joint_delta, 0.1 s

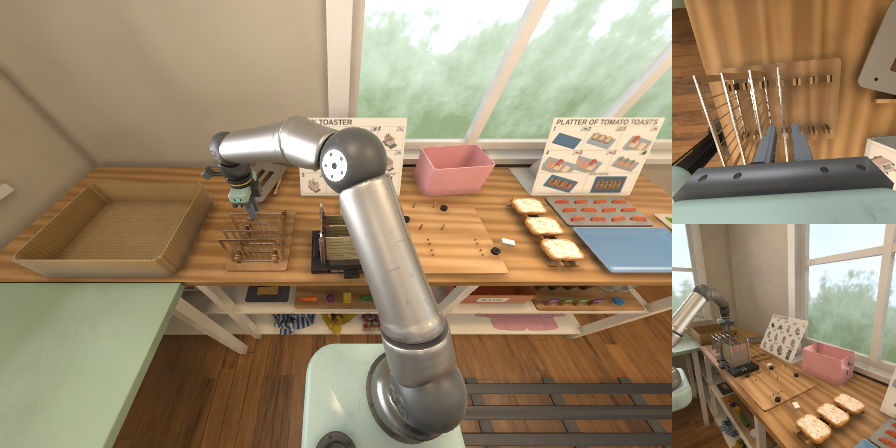R joints -21 43 35 75 -25 69 -32, 495 407 959, 0 0 -100, 100 0 0, 20. Torso joints 474. Base. Camera 9 150 1481, 64 0 -77, 0 -100 0

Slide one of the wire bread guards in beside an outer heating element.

R500501499504499495500500 B500500500
